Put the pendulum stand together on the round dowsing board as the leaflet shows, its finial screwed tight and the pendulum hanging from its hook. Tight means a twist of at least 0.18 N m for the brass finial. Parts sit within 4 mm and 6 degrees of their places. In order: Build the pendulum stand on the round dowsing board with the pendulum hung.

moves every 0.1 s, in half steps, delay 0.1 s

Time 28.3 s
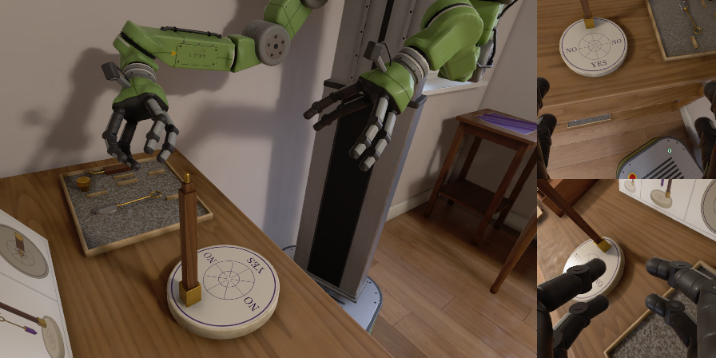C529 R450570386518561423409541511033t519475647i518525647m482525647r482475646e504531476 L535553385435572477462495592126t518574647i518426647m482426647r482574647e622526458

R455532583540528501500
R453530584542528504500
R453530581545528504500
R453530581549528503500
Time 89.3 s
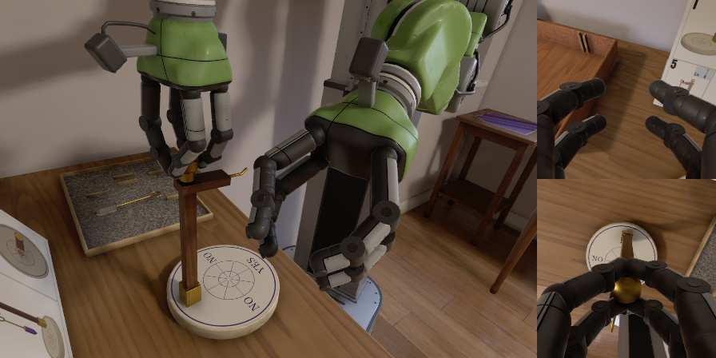C529 R480546337500600500423500563000t519494645i518506645m482506645r482494645e499480413 L508543299451554431418500558036t518526646i518474647m482474647r482526647e581530404

Rt499489502i500513502m500512502r500488502
Rt500495501
R501500504500496500500i500502500
R500500503500478500500r500499500e497516497 Le497498497
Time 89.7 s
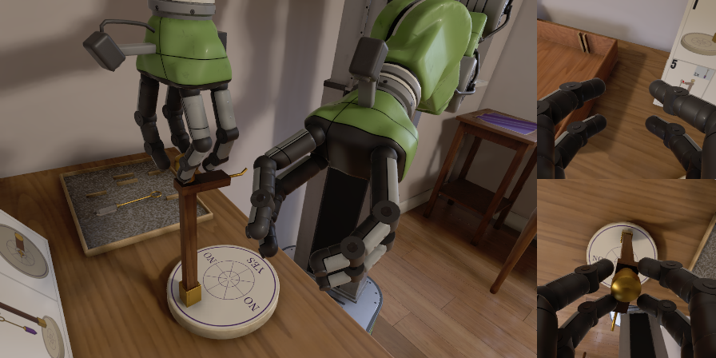C529 R480545337500600500422500563021t518481647i518519647m482518646r482482647e499480413 L508543300451554431418500558036t518526646i518474647m482474647r482526647e581530404

R500498503500454500500
R500498503500424500500
R501498504500402500500e497520497 Le497496497
R501500504500392500500
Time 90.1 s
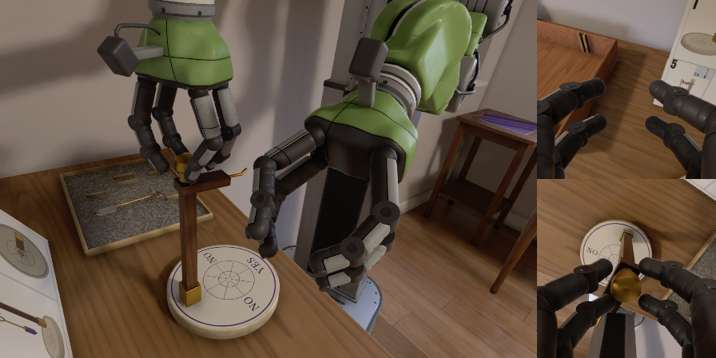C529 R480545337500600500403500526021t518481647i518518647m482518646r482481647e499484413 L508543299451554431418500558036t518526646i518474647m482474647r482526647e581529404

R501500504499390498500
R500498503499390498500
R500498506500390500500
R500498503500390500500
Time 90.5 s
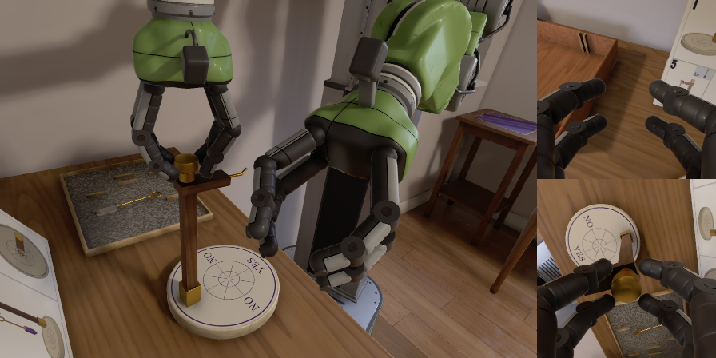C529 R480546337501600500415500448021t518481647i518518647m482519646r482481647e499488413 L508543300451554431418500558036t518526646i518474647m482474647r482526647e581529404

R501500504500390500500
R500498503500390500500
R501498504500392500500
R501498504500390500500
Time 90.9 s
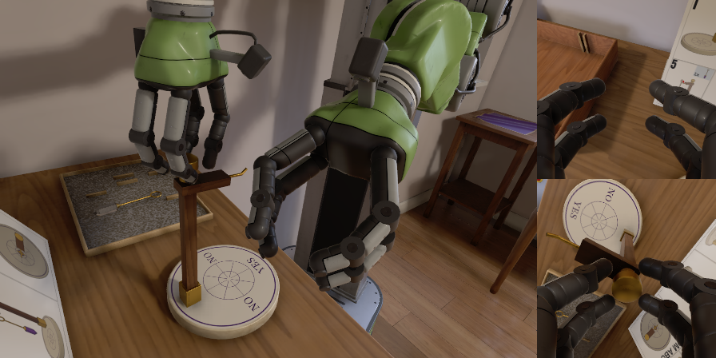C529 R480546337500600500479500402021t518481647i518518647m482519646r482481647e499490412 L508543299451554431418500558036t518526646i518474647m482474647r482526647e581529404

R501500504500390500500
R500498503500390500500
R500498503500390500500
R501498504500390500500
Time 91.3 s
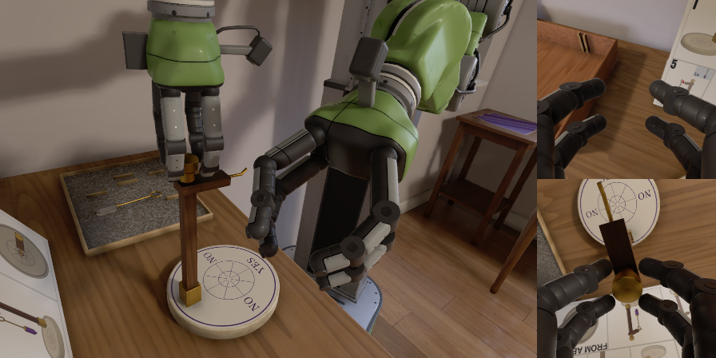C529 R480546337500600501556500417021t518481647i518518647m482519646r482481647e499492412 L508543300451554431418500558036t518526646i518474647m482474647r482526647e581529404

R501498504500390500500
R501498504500390500500
R500498503500392500500
R501500504500390500500
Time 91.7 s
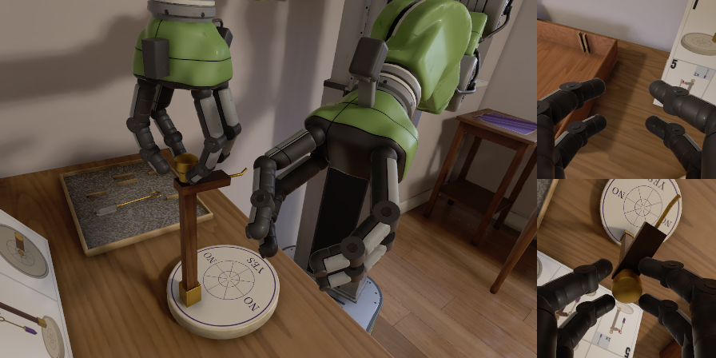C529 R480546337500600500599500484021t518481647i518518647m482519646r482481647e499494412 L508543299451554431418500558036t518526646i518474647m482474647r482526647e581529404

R501498504500390500500
R501498504500390500500
R500498503500390500500
R500498503500390500500
